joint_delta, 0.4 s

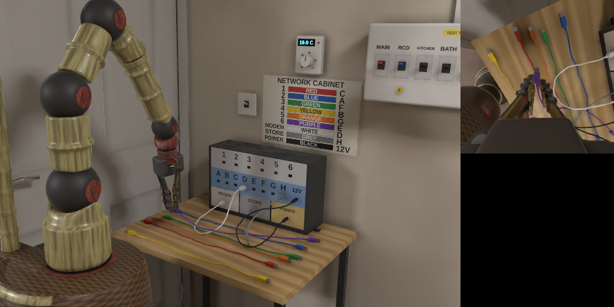R joints -6 -1 31 115 1 26 -59, 481 52 106, 13 2 -99, 89 -44 11, 13. Torso joints 173. Camera -710 -880 678, 83 49 -25, 51 -86 1

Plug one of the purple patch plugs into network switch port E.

R564483472490464563643487
